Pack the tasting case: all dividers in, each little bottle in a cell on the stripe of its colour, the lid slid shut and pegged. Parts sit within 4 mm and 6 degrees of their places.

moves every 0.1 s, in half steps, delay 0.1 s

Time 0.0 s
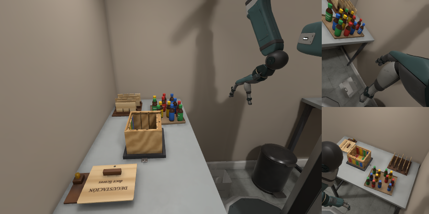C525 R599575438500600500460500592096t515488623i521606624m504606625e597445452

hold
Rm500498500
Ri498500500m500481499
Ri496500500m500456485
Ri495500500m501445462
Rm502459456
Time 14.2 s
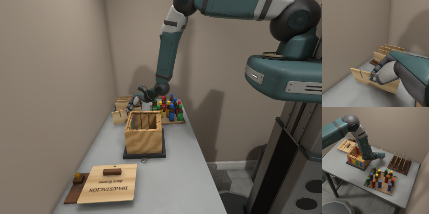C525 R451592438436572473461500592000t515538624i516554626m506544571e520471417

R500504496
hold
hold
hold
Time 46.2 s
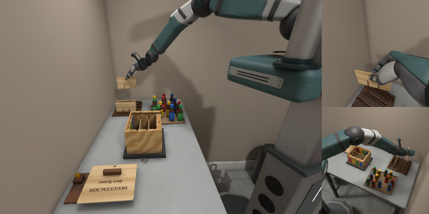C525 R440561497433573485479500598000t515539624i516555626m506544571e540471437

B482500486
B475500481
B468501476
R502498500 B462501470
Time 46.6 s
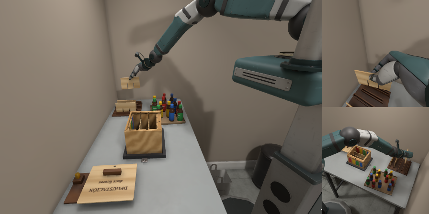C525 R448561496433573488482500598000t515539624i516555626m506544571e544471433

B456502466
B450502463
R502498500 B444502459
B439502457
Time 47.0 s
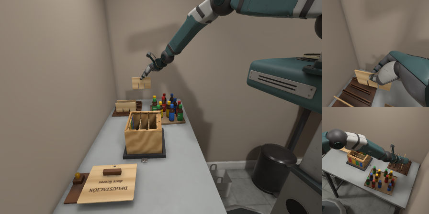C525 R467561495432573495493500600000t515539624i516555626m506544571e556471422

B435503452
B432503449
R502500500 B430504448
B428504448
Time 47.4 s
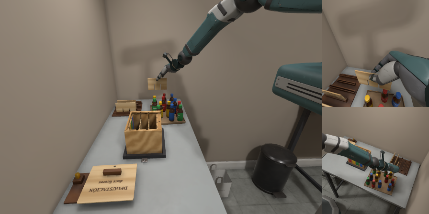C525 R494561488432573505507500600000t515539624i516555626m506544571e571471404

B426504447
B426504448
B426504447
B427504447
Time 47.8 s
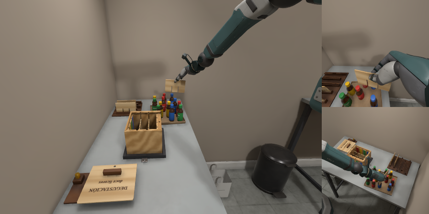C525 R522561475434573516523500597000t515539624i516555626m506544571e584471380

B429504448
B432503450
B435503454
B439503456
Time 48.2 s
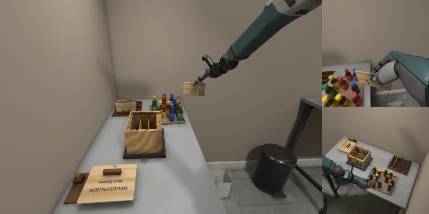C525 R546561459437573526538500593000t515539624i516555626m506544571e594471355

B443503458
B448502463
B454502468
R498500502 B460502472
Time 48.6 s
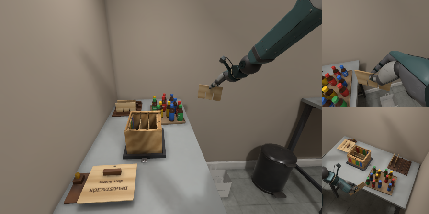C525 R564561444440573533549500587000t515539624i516555626m506544571e598471334

B467501476
B473501482
R498500500 B481501487
B488501491
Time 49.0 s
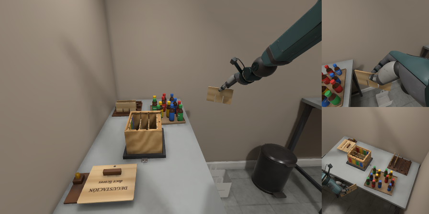C525 R572561434443573537555500584000t515539624i516555626m506544571e600471321

hold
hold
hold
R500500500
